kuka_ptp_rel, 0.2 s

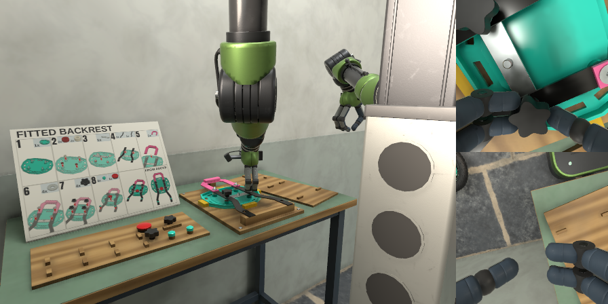R joints 29 -15 128 -37 -95 -120, 307 -426 231, 0 0 -100, 15 99 0, 23, tips 0 -20 129, 12 20 131, -12 20 131. L joints -42 4 77 -10 -43 -165, 438 -81 44, -1 1 -100, 85 -52 -1, 22, tips 0 21 129, 12 -18 130, -12 -18 130. Torso joints 805. Base. Camera -286 511 355, 81 -56 -19, -57 -82 0

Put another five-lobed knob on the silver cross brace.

R: GRIP(23.1)
L: PTP_REL {A1 -2.58, A2 1.01, A3 -1.22, A4 -13.92, A5 -6.37, A6 24.57}
L: GRIP(37.0)
L: SET_thumb({thumb_x 0.0, thumb_y 5.1, thumb_z -0.1})
L: SET_index({index_x 0.0, index_y -7.5, index_z -0.1})
L: SET_middle({middle_x 0.0, middle_y -7.5, middle_z -0.2})
